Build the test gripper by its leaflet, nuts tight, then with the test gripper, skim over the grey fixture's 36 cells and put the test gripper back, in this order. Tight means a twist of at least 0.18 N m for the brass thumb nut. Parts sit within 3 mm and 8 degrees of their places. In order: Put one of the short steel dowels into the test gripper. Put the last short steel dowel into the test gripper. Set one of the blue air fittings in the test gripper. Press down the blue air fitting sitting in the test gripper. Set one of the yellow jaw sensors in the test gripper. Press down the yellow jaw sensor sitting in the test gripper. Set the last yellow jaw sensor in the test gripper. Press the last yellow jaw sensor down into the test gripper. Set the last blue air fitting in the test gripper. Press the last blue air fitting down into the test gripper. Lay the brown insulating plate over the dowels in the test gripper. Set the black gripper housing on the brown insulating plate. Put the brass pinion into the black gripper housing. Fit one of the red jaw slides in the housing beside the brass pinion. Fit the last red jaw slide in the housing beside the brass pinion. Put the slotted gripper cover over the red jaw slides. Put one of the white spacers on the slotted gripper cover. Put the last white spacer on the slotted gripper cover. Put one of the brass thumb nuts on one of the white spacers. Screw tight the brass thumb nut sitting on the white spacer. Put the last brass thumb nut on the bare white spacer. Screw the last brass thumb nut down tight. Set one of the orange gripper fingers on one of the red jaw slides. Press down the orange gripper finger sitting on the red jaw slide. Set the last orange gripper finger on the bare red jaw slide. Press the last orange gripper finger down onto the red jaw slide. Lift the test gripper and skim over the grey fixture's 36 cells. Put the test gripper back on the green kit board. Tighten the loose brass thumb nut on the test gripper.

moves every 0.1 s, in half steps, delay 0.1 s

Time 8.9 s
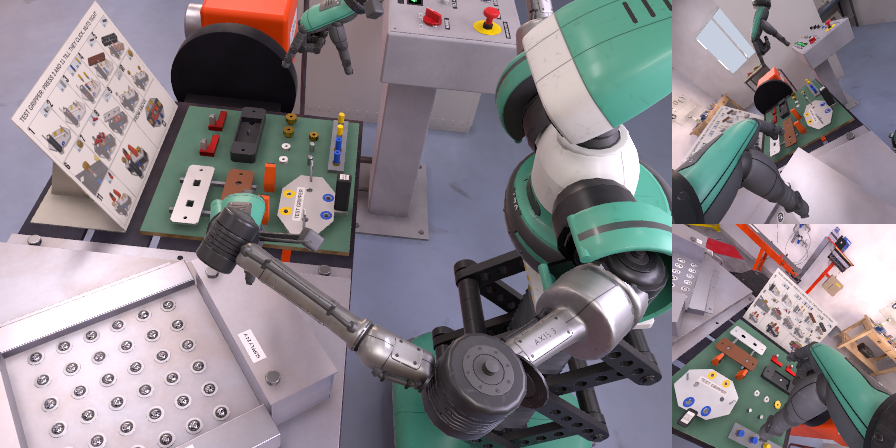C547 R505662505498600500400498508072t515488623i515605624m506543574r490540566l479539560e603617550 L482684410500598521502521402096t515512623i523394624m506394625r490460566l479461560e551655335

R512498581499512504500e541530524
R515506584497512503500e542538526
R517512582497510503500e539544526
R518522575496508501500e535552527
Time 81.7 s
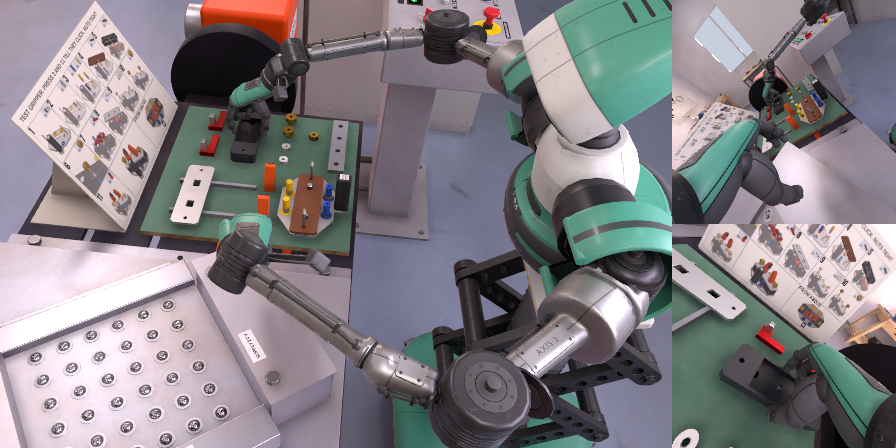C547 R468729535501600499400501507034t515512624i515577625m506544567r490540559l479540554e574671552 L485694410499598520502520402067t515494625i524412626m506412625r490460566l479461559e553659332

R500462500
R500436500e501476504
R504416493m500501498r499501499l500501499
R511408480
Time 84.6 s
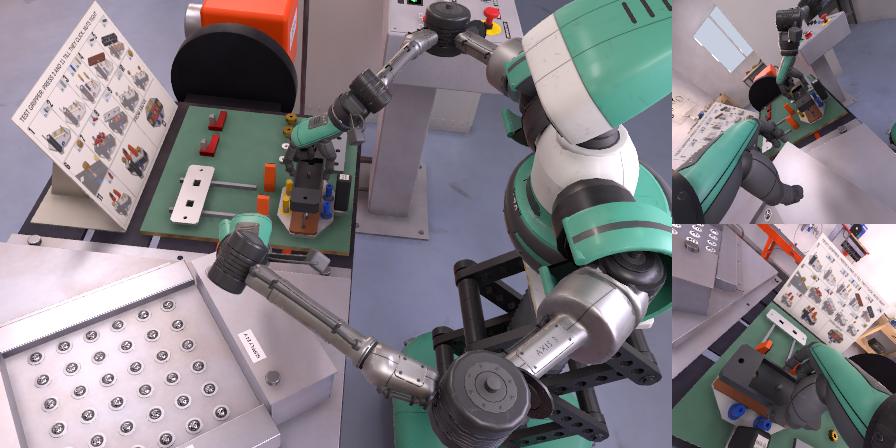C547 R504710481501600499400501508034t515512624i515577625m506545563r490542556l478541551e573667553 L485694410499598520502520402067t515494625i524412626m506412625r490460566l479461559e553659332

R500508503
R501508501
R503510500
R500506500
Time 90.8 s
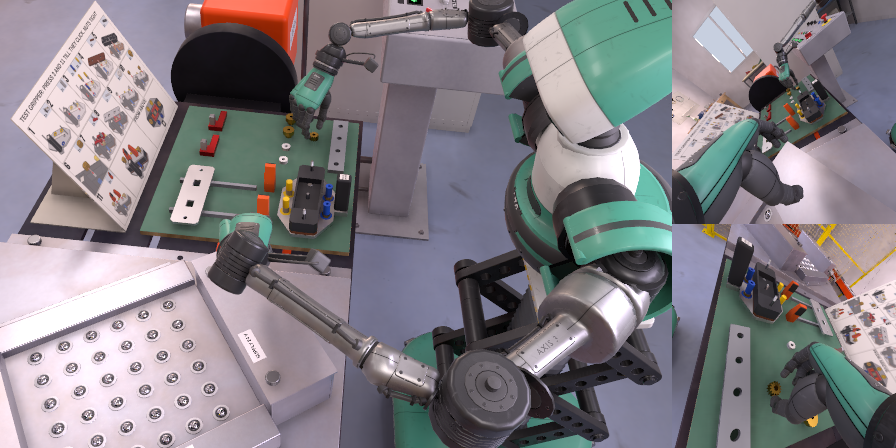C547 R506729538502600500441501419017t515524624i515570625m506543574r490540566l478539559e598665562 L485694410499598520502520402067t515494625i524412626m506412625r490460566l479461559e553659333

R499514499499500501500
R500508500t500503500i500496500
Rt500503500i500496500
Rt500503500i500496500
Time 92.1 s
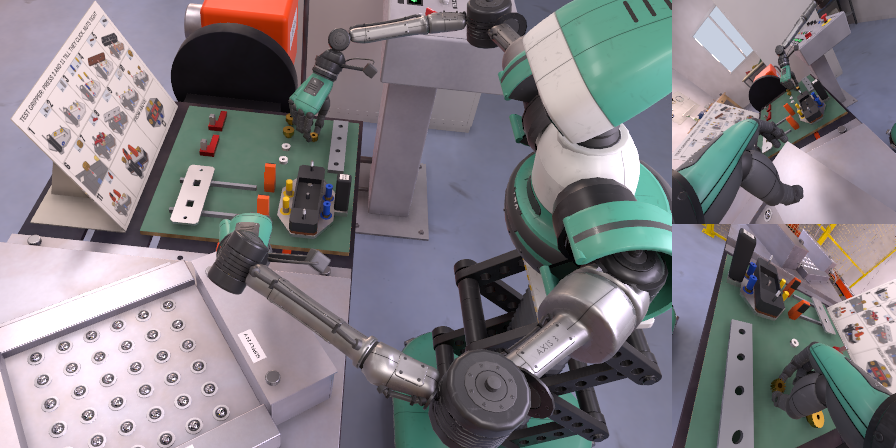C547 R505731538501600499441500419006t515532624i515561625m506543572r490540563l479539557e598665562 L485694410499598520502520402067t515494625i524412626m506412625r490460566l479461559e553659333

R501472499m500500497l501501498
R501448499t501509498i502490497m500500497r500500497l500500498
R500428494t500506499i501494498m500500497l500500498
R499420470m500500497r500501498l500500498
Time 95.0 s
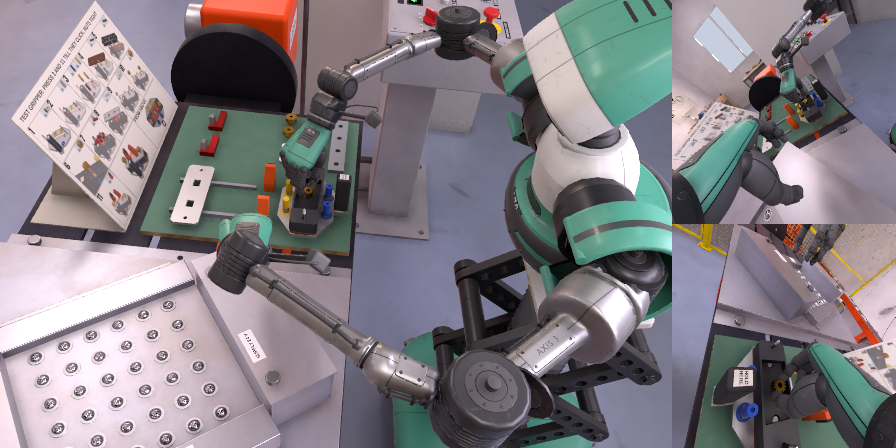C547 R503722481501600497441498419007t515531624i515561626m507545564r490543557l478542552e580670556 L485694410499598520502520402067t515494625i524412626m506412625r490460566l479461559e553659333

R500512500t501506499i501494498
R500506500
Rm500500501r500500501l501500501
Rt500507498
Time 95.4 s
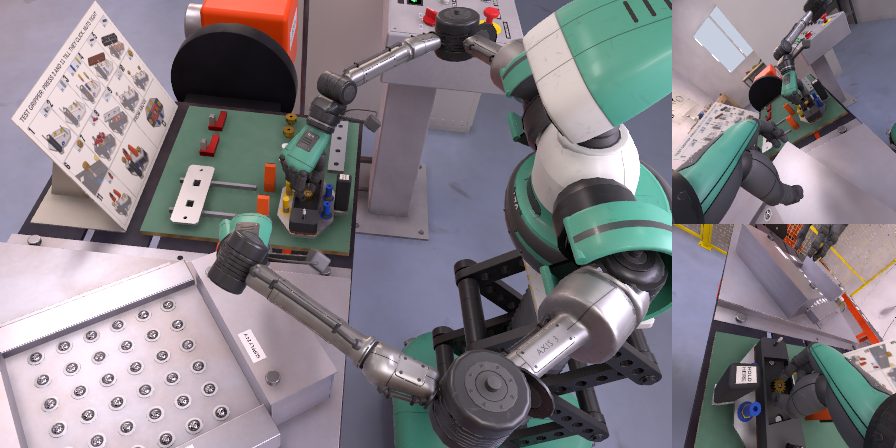C547 R503724481501600497441498419007t516531624i516561625m507545564r490543557l478542552e580671556 L485694410499598520502520402067t515494625i524412626m506412625r490460566l479461559e553659333

hold
hold
Rt500503499i500497499
R500498500t500499500i500499500
Ri500501500
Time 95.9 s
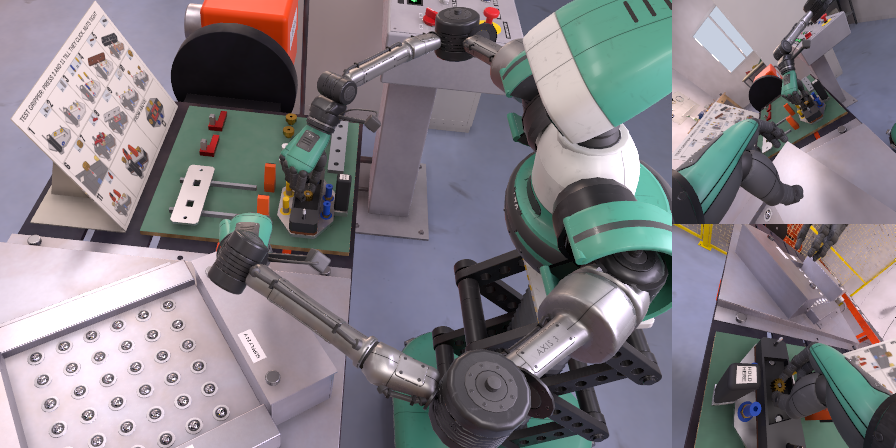C547 R503724481501600497441498419008t515530624i515561625m507545565r490543558l479542552e580671556 L485694410499598520502520402067t515494625i524412626m506412625r490460566l479461559e553659333

R500496500t500498500i500502500
R500486500t500498500i500502500
R499474501500504500500t501500500i500500499
R486458511500512500500t500499500i500503500m500500502r500500502l500499502
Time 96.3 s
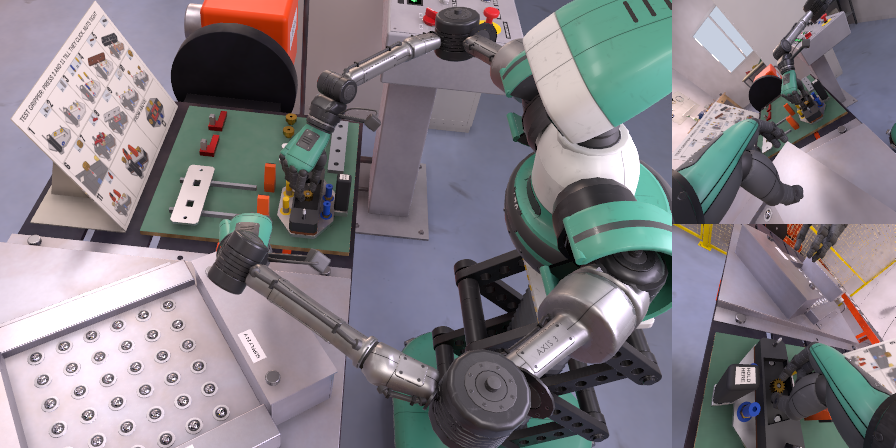C547 R503722481501600497441498419011t515528624i515563625m507545565r490543558l479542552e580670556 L485694410499598520502520402067t515494625i524412626m506412625r490460566l479461559e553659333

R467450524500520500500m500498504r500498504
R439464541500530500500m500500503r500500504l501498503
R419484555501538499500m500500502r500497504l500499502e475492489
R411496560501544499500m500500502r500498503e472494486
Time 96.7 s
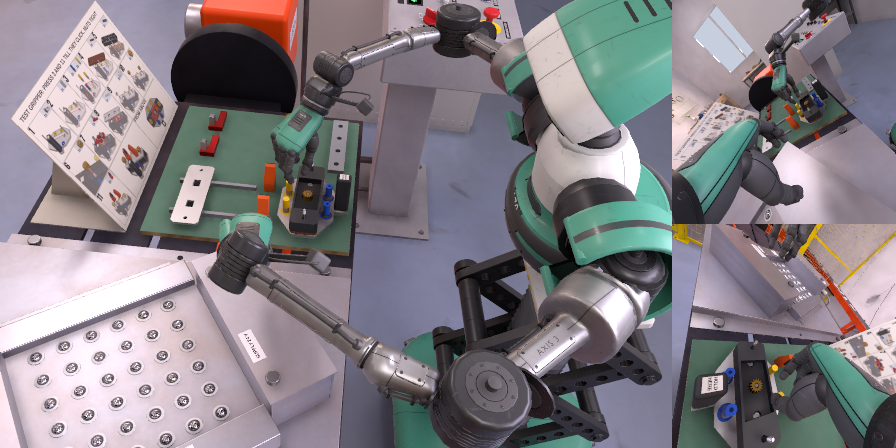C547 R494714487500600497428498431012t516528624i516566625m507544568r490542562l479540555e577668555 L485694410499598520502520402067t515494625i524412626m506412625r490460566l479461559e553659333

R409498562503548500500r500499503l500500502e468496481
R409498562503550500500m500500502r500500502
R409498562503550500500m500500502
R409498562504550501500r500500501l500500502
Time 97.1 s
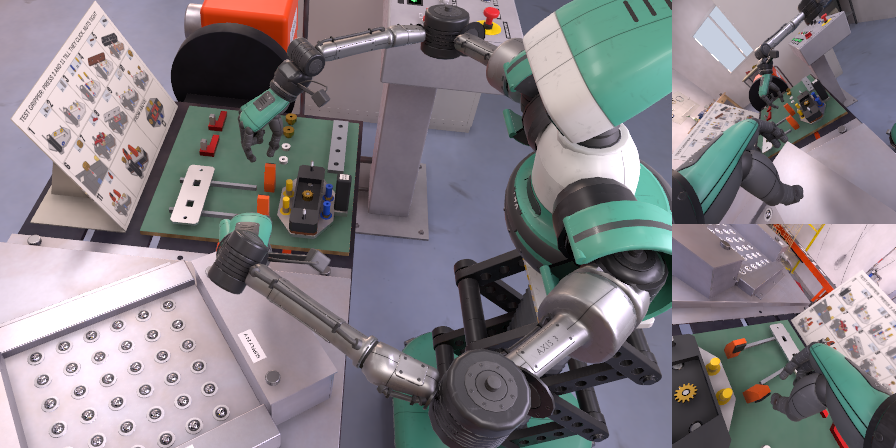C547 R474714500501600498408500460012t515527624i516566625m507544570r490540565l478540557e569668549 L485694410499598520502520402067t515494625i524412626m506412625r490460566l479461559e553659333

R408500560504548501500m499500502
R408502560501544501500m499500502
R412502559501540501500m500500502l501500501
R426510551504532501500m500500502
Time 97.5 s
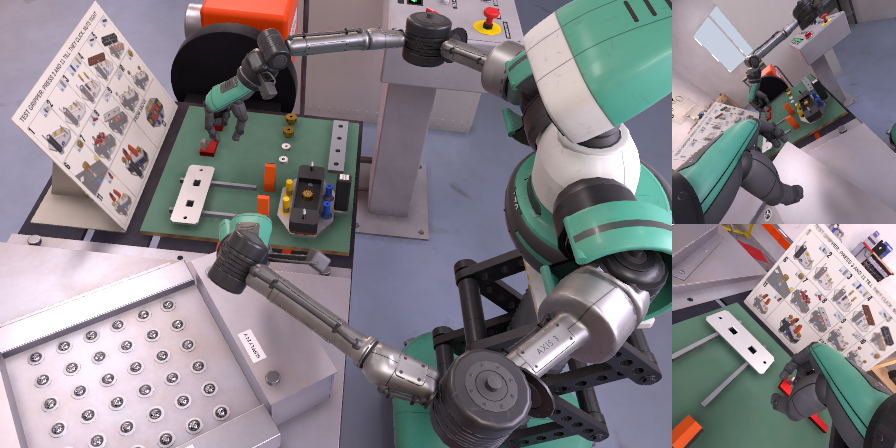C547 R454714513501600498400501493012t515527624i516566625m506543573r490540566l478540559e558668539 L485694410499598520502520402067t515494625i524412626m506412625r490460566l479461559e553659333

R445518538504522501500
R469522522501512501500
R489522508
R499516501
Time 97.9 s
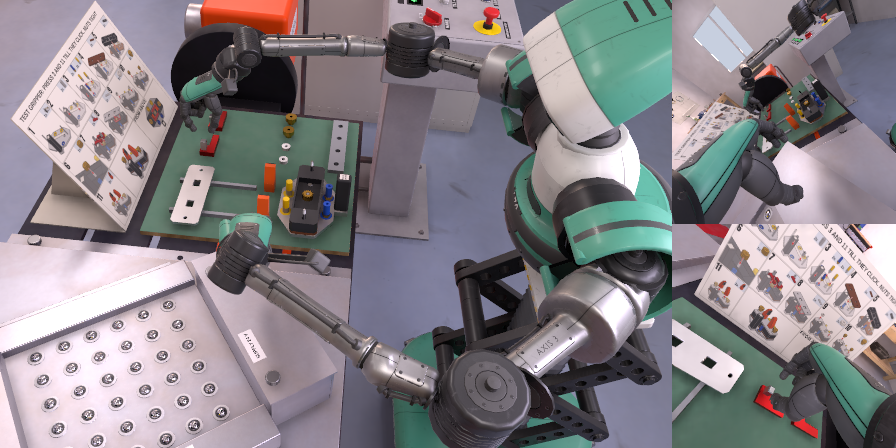C547 R444718520502600499400502507012t515527624i516566625m506543574r490540566l479540560e552669531 L485694410499598520502520402067t515494625i524412626m506412625r490460566l479461559e553659333

hold
hold
hold
R500500500
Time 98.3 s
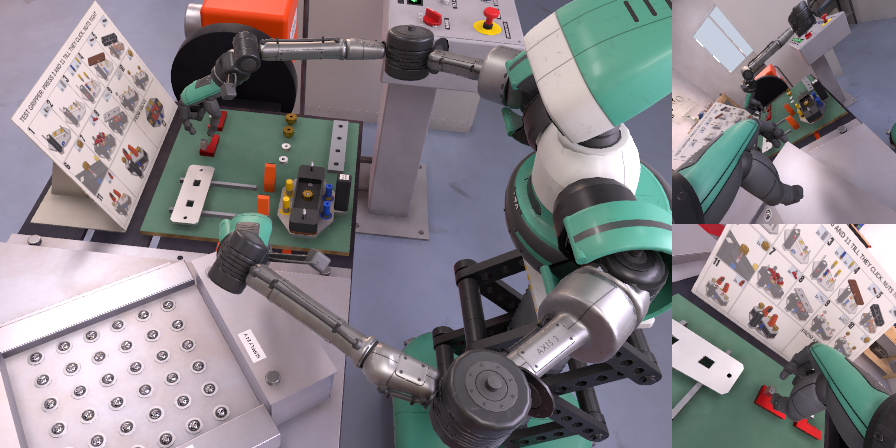C547 R444719520501600499400501507012t515527624i516566625m506543574r490540566l479540560e552669531 L485694410499598520502520402067t515494625i524412626m506412625r490460566l479461559e553659333

hold
hold
R501508501e500496503
R500520503
R499528504
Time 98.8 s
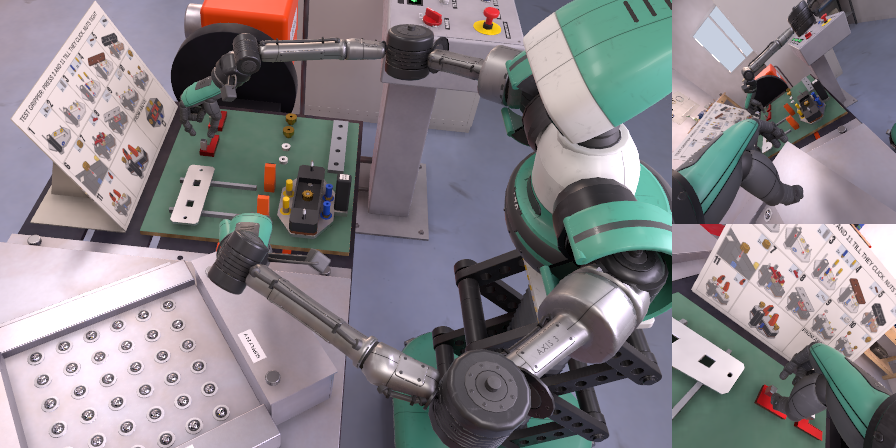C547 R444721520501600499400501507012t515527624i516566625m506543574r490540566l479540560e552669531 L485694410499598520502520402067t515494625i524412626m506412625r490460566l479461559e553659333

R500532503t500503500i500497500
R501526501t500505500i500495500
R500518500i500495500
R500508500t499504500i500495500
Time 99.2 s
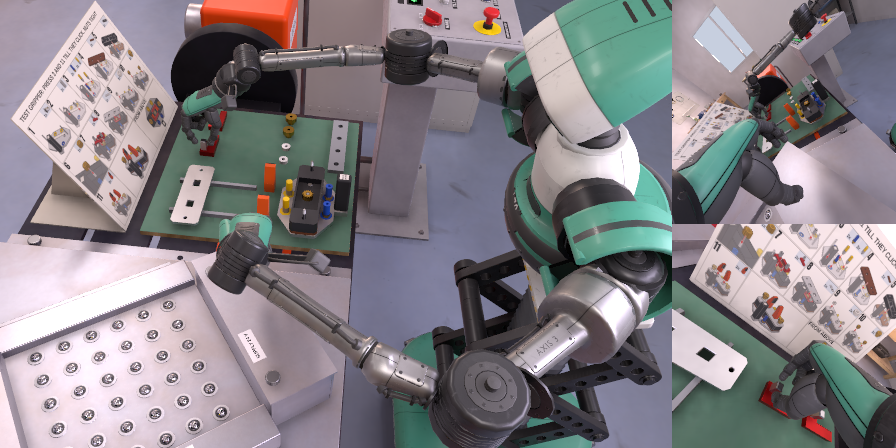C547 R444727521501600499400501507007t516531624i516562626m506543574r490540566l479540560e552672531 L485694410499598520502520402067t515494625i524412626m506412625r490460566l479461559e553659333

Rt499499500i500495500
Ri500494500
Ri501494500
Ri501494500
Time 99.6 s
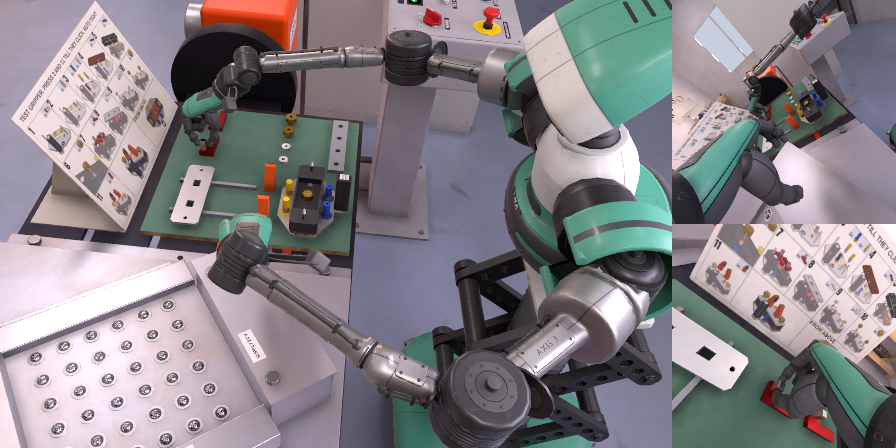C547 R444727521501600499400501507004t515530624i516557626m506543574r490540566l479540560e552672531 L485694410499598520502520402067t515494625i524412626m506412625r490460566l479461559e553659333

Rt501504499i501496498
Rt501510498i501492496m500500498r500501498l500500498
Rt501515496i502488494m500500497r500500497
Rt501515496m500500497l501500497
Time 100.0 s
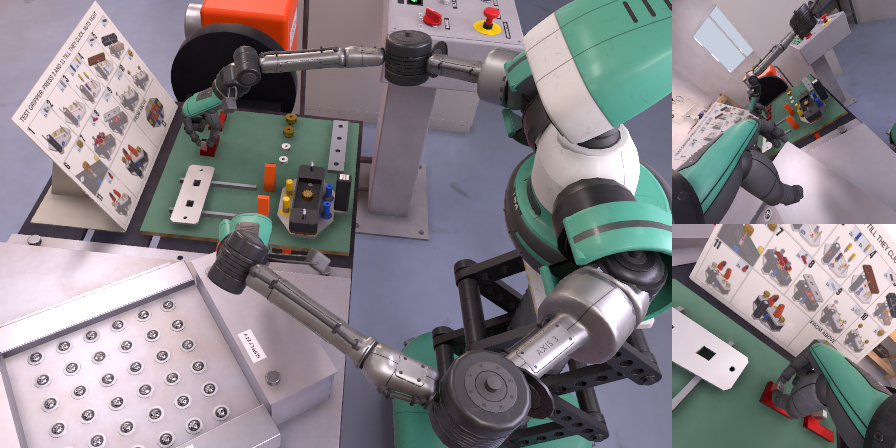C547 R444727521501600499400501507002t515532624i516554625m506543573r490540564l479540558e552672531 L485694410499598520502520402067t515494625i524412626m506412625r490460566l479461559e553659333

Ri502487495m500500497r500500497
R500496500m500500497r500500497l501500498
R500486500m500500497r500500497l500500498
R501470499m500500497r500500497l500500498
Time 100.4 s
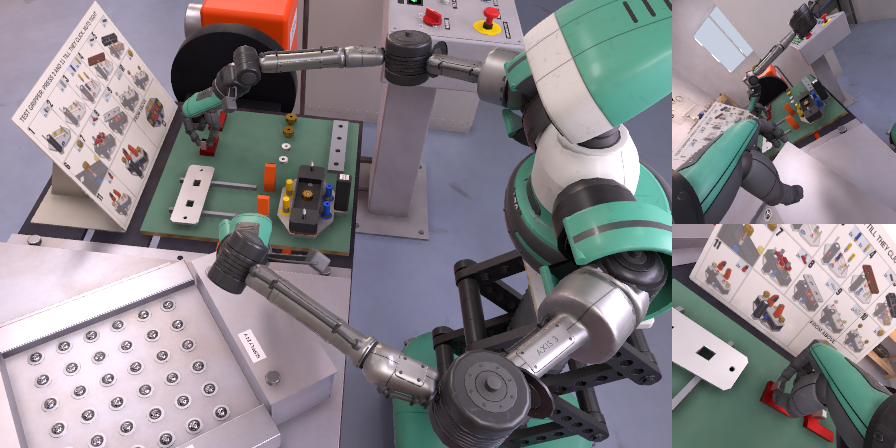C547 R444726521501600499400501507001t515533624i516554625m506544569r490540561l479540555e552672531 L485694410499598520502520402067t515494625i524412626m506412625r490460566l479461559e553659333

R503444497
R509424492m500500497r500501497l500501498
R531424475
R555440456m500500497r500501498l500501498
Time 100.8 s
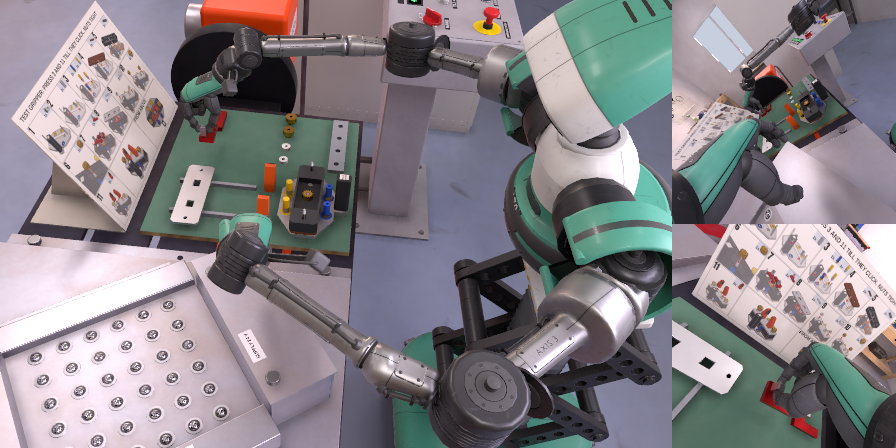C547 R447713518501600499400501507001t514533624i516554625m506544566r490541558l479541553e554667535 L485694410499598520502520402067t515494625i524412626m506412625r490460566l479461559e553659333

R574466441e541484550
R582488432
R585500430m500501498r499501499l500501499
R585502427
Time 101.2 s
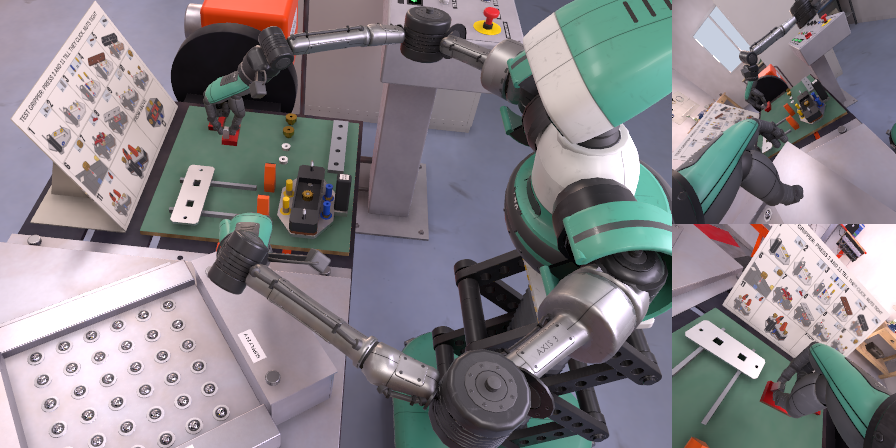C547 R464708505500600500400500507002t514533624i516554625m506544564r490541557l478541552e563665545 L485694410499598520502520402067t515494625i524412626m506412625r490460566l479461559e553659333

R585500427
R584500428r500502499
R585500430e513496510
R587502428500502497500e508496506
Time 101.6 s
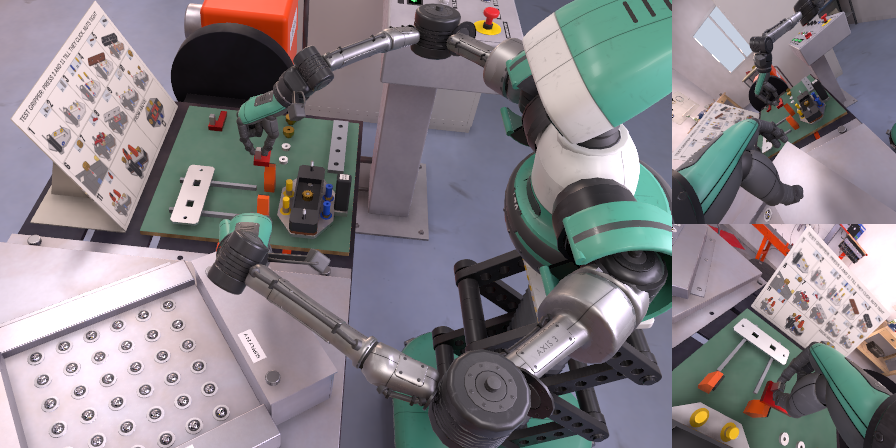C547 R482708490500600500400500507002t514533624i516554625m506545563r490543556l478542551e567665549 L485694410499598520502520402067t515494625i524412626m506412625r490460566l479461559e553659333

R585502427e500498500
R582504430e494502497
R571512441e492506494
R553518454
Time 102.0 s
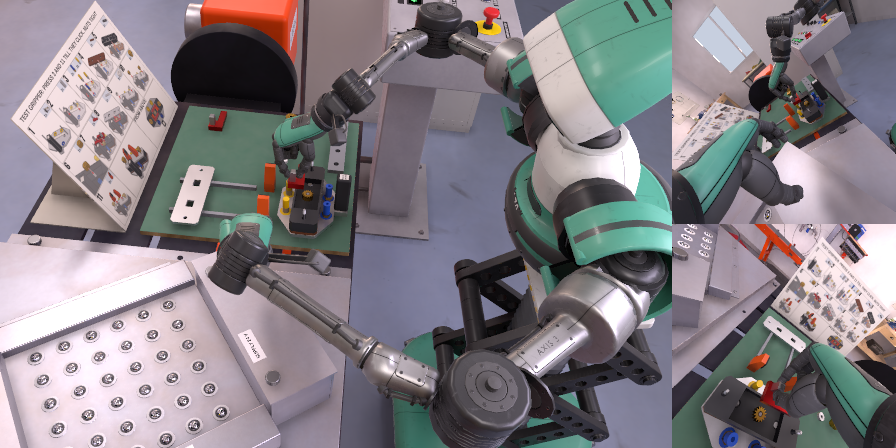C547 R499709476501600500400501508002t514533624i516554625m506545563r490543556l478542551e567666548 L485694410499598520502520402067t515494625i524412626m506412625r490460566l479461559e553659333

R531524472
R513526490
R501516499t502514495
R500504500
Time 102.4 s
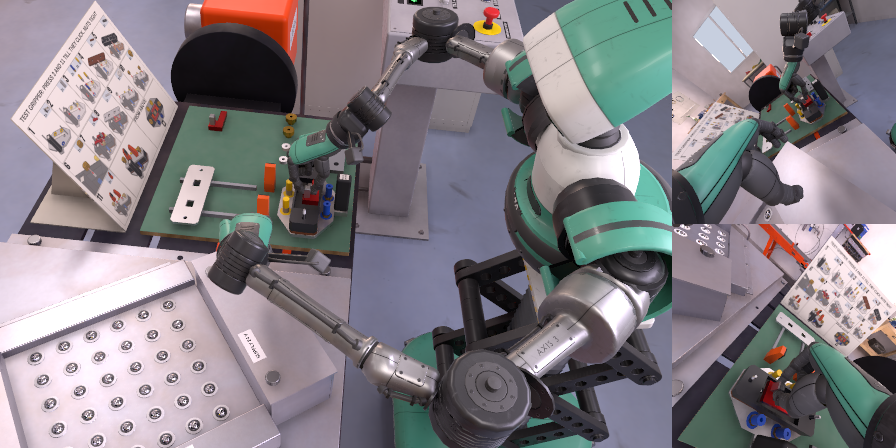C547 R503714473501600500400501508002t514533624i516554625m506545563r490543556l478542551e566668547 L485694410499598520502520402067t515494625i524412626m506412625r490460566l479461559e553659333

hold
hold
hold
R499504501500500497500
R496506504501502496500
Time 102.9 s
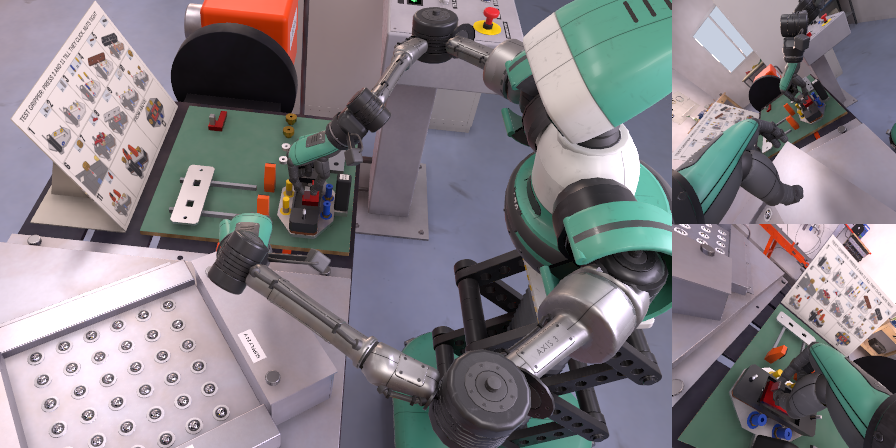C547 R503714472502600500400502508002t514533624i516555625m506545563r490543556l478542551e566668547 L485694410499598520502520402067t515494625i524412626m506412625r490460566l479461559e553659333

R494508503503502494500
R496506501503502494500
R499506501
R500504500
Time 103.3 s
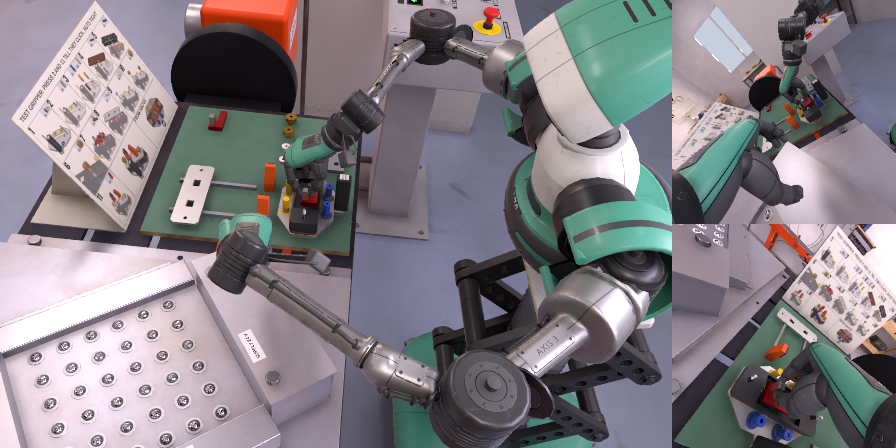C547 R502716473506600501401506510002t514533624i516555625m506545563r490543556l478542551e565668546 L485694410499598520502520402067t515494625i524412626m506412625r490460566l479461559e553659333

R503504500
R503502500500504500500
R503502500500508500500
R504500499500508500500
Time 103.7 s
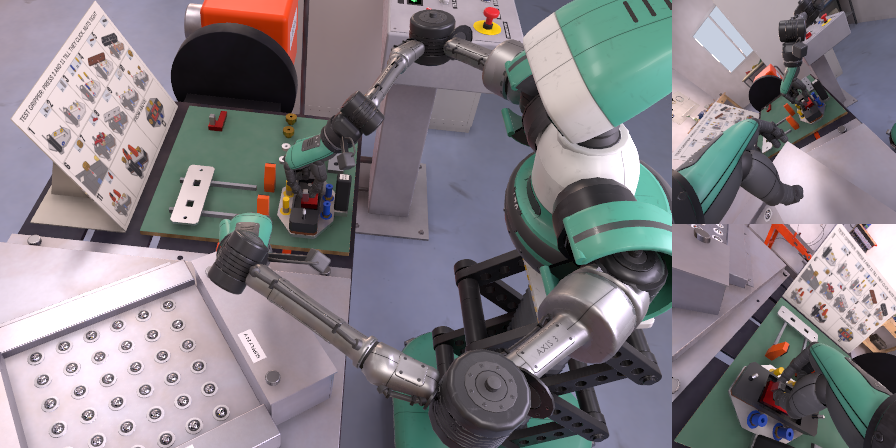C547 R502717473506600501401506512002t514533624i516555625m506545563r490543556l478542551e565669546 L485694410499598520502520402067t515494625i524412626m506412625r490460566l479461559e553659333

R506500500501508501500
R503500500501506501500
R503502500500504500500
R501504499
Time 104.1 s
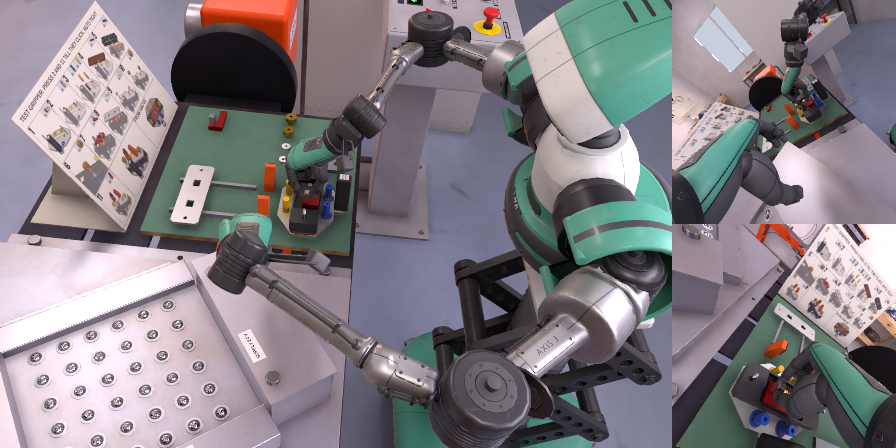C547 R503717473505600501402505517002t514533624i516555625m506545563r490543556l478542551e564669545 L485694410499598520502520402067t515494625i524412626m506412625r490460566l479461559e553659333

R501506499501498499500t503514496i502488496
R500506497500496500500
R499506499500496500500
R500508500
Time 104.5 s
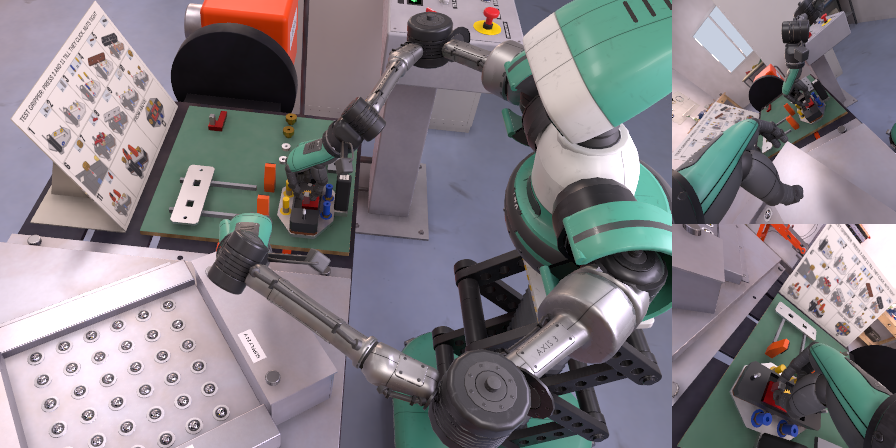C547 R503719473506600501401505515001t514534624i516555626m506545563r490543556l478542551e564670545 L485694410499598520502520402067t515494625i524412626m506412625r490460566l479461559e553659333

R500506500i503486495
R500504497
hold
hold
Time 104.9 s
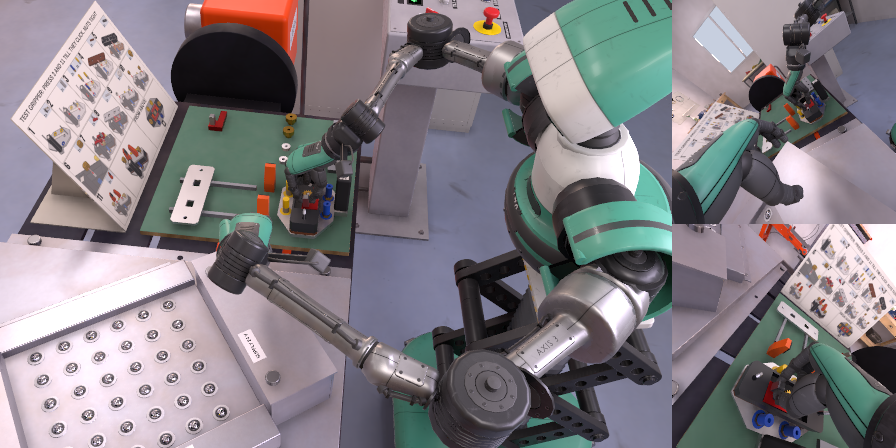C547 R503720473506600502401505515001t515534624i518555626m506545563r490543556l478542551e564670545 L485694410499598520502520402067t515494625i524412626m506412625r490460566l479461559e553659333

hold
hold
hold
Rt501507498i500493497
R500500500t501500500i500499500
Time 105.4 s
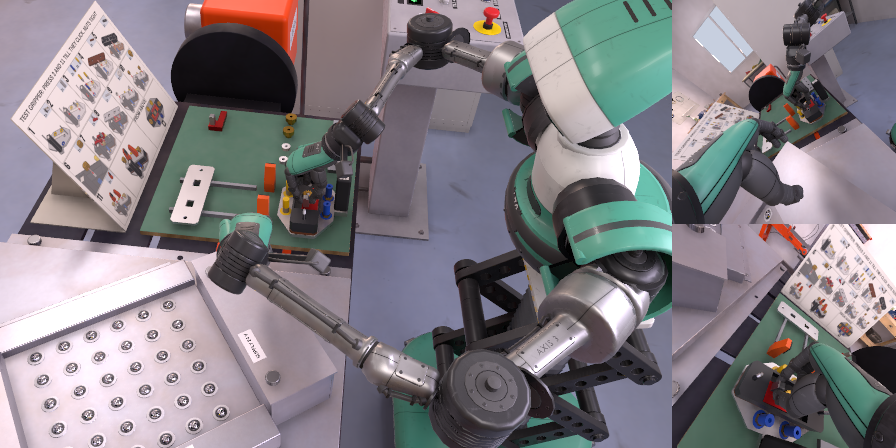C547 R503720473506600502401505515002t515533624i518555626m506545563r490543556l478542551e564670545 L485694410499598520502520402067t515494625i524412626m506412625r490460566l479461559e553659333

Rt500499500i500501500
R500498500t500499500i500502500
R500488500t500498500i500502500
R497474503t500501500i500499500
